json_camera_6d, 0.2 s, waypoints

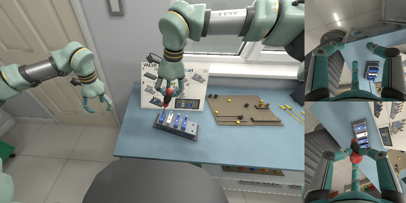R 65 -39 479, 1 65 76, 91 -32 27, 20, tips 0 -17 145, 15 9 145, -17 10 146. L -241 22 557, -1 70 72, -19 -71 68, 62, tips 0 39 147, 34 -19 146, -34 -20 146. Base. Head 5 46. Camera 1395, 0 -69 -72
{"right": {"position": [0.065, -0.039, 0.479], "rotation": [-0.415, -0.688, 0.595, 0.910, -0.319, 0.266], "gripper": 0.020, "thumb": [0.000, -0.017, 0.145], "index": [0.015, 0.009, 0.145], "middle": [-0.017, 0.010, 0.146]}, "left": {"position": [-0.241, 0.022, 0.557], "rotation": [-0.982, 0.130, -0.135, -0.188, -0.706, 0.683], "gripper": 0.062, "thumb": [0.000, 0.039, 0.147], "index": [0.034, -0.019, 0.146], "middle": [-0.034, -0.020, 0.146]}, "base": [0.000, 0.000, 0.000], "head": [0.082, 0.798]}

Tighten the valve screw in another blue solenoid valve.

{"right": {"position": [0.074, -0.043, 0.487], "rotation": [-0.714, -0.531, 0.456, 0.700, -0.551, 0.454], "gripper": 0.005, "thumb": [0.000, -0.009, 0.142], "index": [0.002, 0.006, 0.139], "middle": [0.002, 0.001, 0.135]}, "left": {"position": [-0.241, 0.022, 0.557], "rotation": [-0.982, 0.130, -0.136, -0.188, -0.706, 0.682], "gripper": 0.062, "thumb": [0.000, 0.039, 0.147], "index": [0.034, -0.019, 0.146], "middle": [-0.034, -0.020, 0.146]}, "base": [0.000, 0.000, 0.000], "head": [0.081, 0.798]}
